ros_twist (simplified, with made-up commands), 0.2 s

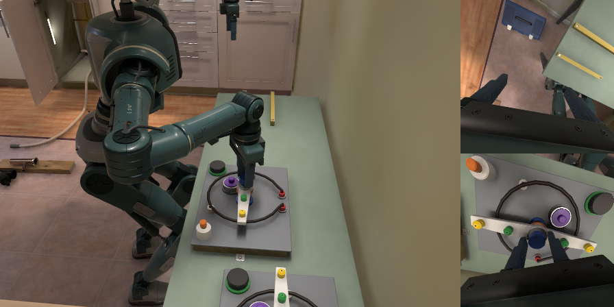R 304 -375 123, 0 -1 -100, -22 98 0, 39. L 387 402 250, 0 0 -100, 0 -100 0, 110. Base. Camera 155 -1099 741, 12 80 -59, 99 -15 0

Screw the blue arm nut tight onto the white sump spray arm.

right_twist: {linear: {x: 0.001, y: 0.002, z: 0.002}, angular: {x: -0.01, y: 0.00, z: 2.07}}
right_gripper: {position: 0.039}
left_twist: {linear: {x: 0.000, y: 0.000, z: 0.000}, angular: {x: 0.00, y: 0.00, z: 0.00}}
left_gripper: {position: 0.110}
cmd_vel: {linear: {x: 0.000, y: 0.000}, angular: {z: 0.00}}
